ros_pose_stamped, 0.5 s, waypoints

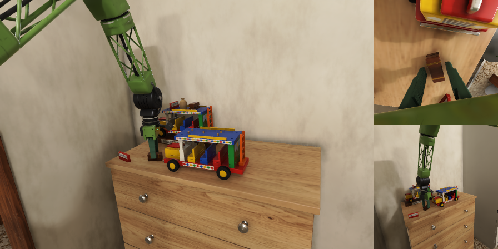R 848 102 20, 0 0 -100, -90 -44 0, 44. Base. Camera 145 -472 391, 83 48 -27, 48 -87 -8
pose: {position: {x: 0.8481, y: 0.1016, z: 0.0196}, orientation: {x: 0.848, y: -0.530, z: -0.002, w: 0.000}}
gripper: {position: 0.0440}
base: {forward: 0.0000, left: 0.0000, turn_left: 0.000}

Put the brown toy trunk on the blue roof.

pose: {position: {x: 0.8479, y: 0.1019, z: 0.0092}, orientation: {x: 0.848, y: -0.531, z: 0.002, w: 0.001}}
gripper: {position: 0.0140}
